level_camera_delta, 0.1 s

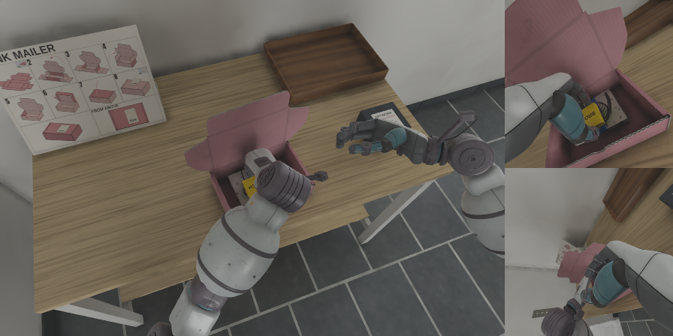R 230 603 413, -95 -8 -31, -31 45 84, 30, tips 21 33 153, 30 83 154, 6 84 154. L 34 785 409, -2 100 5, 43 5 -90, 50, tips 22 -21 153, 30 -91 155, 6 -91 154. Base. Camera 1658, 1 87 50, 100 -1 0

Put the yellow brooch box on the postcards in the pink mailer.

R500500500500500500501t500500500i500501500 L500514502500500500486t500491499i500506499m500504499 B500500500
